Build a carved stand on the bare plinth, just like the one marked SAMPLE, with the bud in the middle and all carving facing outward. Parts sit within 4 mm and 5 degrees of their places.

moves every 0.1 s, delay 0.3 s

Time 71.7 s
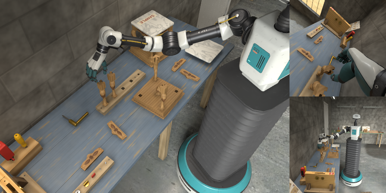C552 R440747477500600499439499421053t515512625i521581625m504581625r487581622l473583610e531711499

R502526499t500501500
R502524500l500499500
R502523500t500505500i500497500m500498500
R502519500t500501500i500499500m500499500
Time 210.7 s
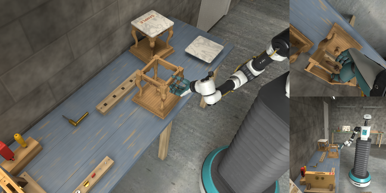C552 R538764485420502559503600500042t515514624i521572625m504572625r488567621l472588610e639752491

Rt500498500i500503500m500503500r500503500l500503499
Rt500496500i500505500m500505500r500505500l500505498
Rt500490500i500514500m500514500r500515500l500508497
Ri500516500m501515500r500519500l499511495
Rt500495500i500510500m500510500r500514500l500507497
Rr500507500l500502499
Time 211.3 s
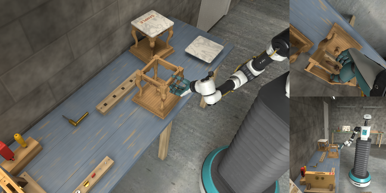C552 R538764485420502559503600500050t515511624i521576626m504576626r487572622l473590609e639752491

R508499492t500501500l500498501
R520499484t500503500i500499500m500498500r500498500l500497501
R527500483500501499500t500504500m500499500l500494502
R527500488499503499500t500501500i500501500m500499500r500499500
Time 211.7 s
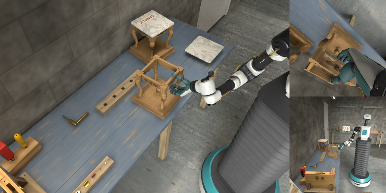C552 R538764485420502559503600500070t515504625i521589626m504589626r487588622l473595607e640753489

R521501495499505498500t500504500i500496500m500495500r500496500l500493501
R515502501498506498500t500504500i500494500r500495500l500494500
R512503505498506498500i500491500m500495500l500495500
R511503505498506498500t500506500m500495500r500495500l500495500
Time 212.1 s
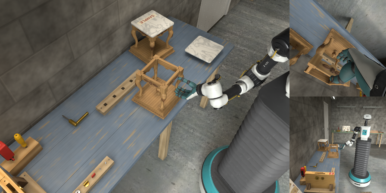C552 R548765479421504561504600499066t515507625i521589626m504587626r487587622l473589609e649756482

R512503505498506497500t500504500i500496500m500494500r500495500l500495500
R513502505498507497500t500506500i500495500m500494500r500495500l500495500
R516502506498508497500i500495500m500494500r500495500l500495500
R519503507497509497500t500504500i500494500m500494500r500495500l500495500
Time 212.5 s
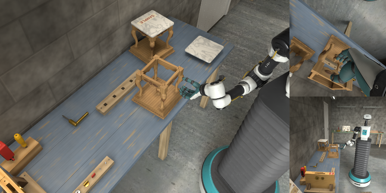C552 R553767482427508568507600496053t515512625i521580626m504580626r488580622l473581609e650755483

R525504509497512495500t500504500i500495500r500495500
R531504512497515494500t500504500
R530503511497514494500t500505500
R525502509498512495500t500504499i500497499m500498499
